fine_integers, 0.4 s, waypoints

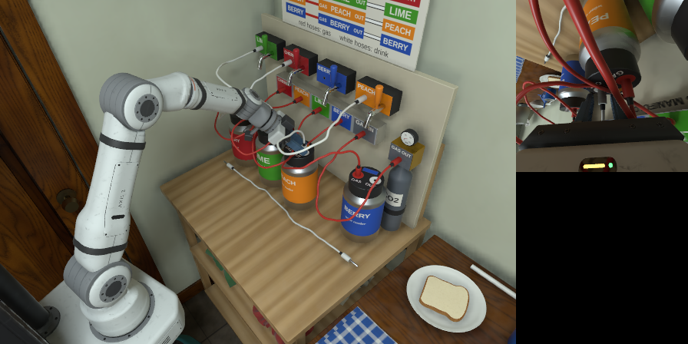R 687 -172 248, 35 -59 -72, 86 51 0, 30. Base. Camera -83 -614 966, 57 47 -67, 56 -82 -9
68724,-17170,24819,12026,21182,-4801,3018,0,0,0

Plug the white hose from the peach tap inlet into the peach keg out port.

68606,-16990,30750,12044,21214,-4791,3048,1,3,5
